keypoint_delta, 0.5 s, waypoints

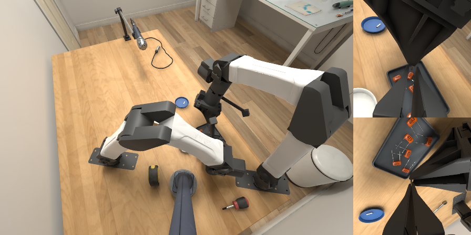R 136 540 321, -32 93 -20, -21 -27 -94, 2. L 135 555 305, 6 51 86, 99 5 -9, 12. Camera 631, 0 85 53, 100 0 0

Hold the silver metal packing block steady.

R452491507501501512502506520 L472498493496500501505506497
